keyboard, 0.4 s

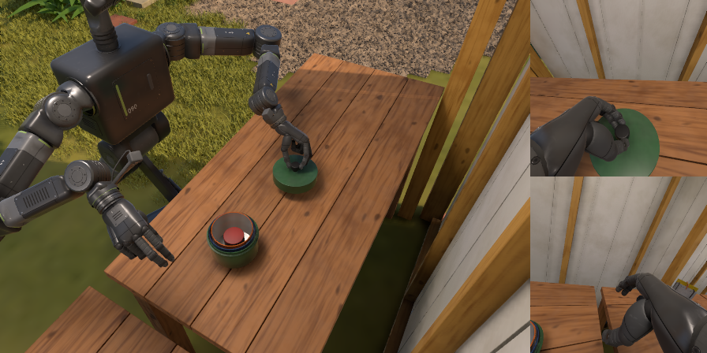R -244 704 443, 48 87 -15, 44 -38 -81, 73, tips 15 3 124, 24 91 126, 6 91 125, -10 40 66, -22 39 60. L 74 853 843, -3 87 -50, -100 0 5, 21, tips 15 -28 124, 24 -64 125, 7 -64 125, -10 -40 59, -21 -39 53. Base. Camera 1792, -2 73 68, 100 3 0

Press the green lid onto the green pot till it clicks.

L> a47 r47 s63 x15 little 0 -1 -1
